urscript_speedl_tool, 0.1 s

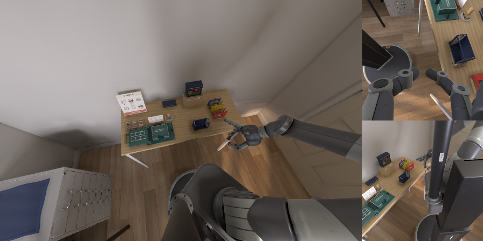R 302 703 249, -57 82 5, 1 -6 100, 12, tips 0 -19 176, 30 125 157, 0 17 178, -30 125 157. Base. Head 40 61. Camera 938, 0 87 48, 100 0 0

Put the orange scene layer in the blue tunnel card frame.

speedl(in_tool([0.000, 0.000, 0.000, 0.00, 0.00, 0.00]), a=5)
rq_move(234)
set_thumb([0.000, 0.000, 0.000])
set_index([0.000, 0.000, 0.000])
set_middle([0.000, 0.000, 0.000])
set_ring([0.000, 0.000, 0.000])
set_base([0.195, -0.004, -0.47])
set_head([0.00, 0.00])
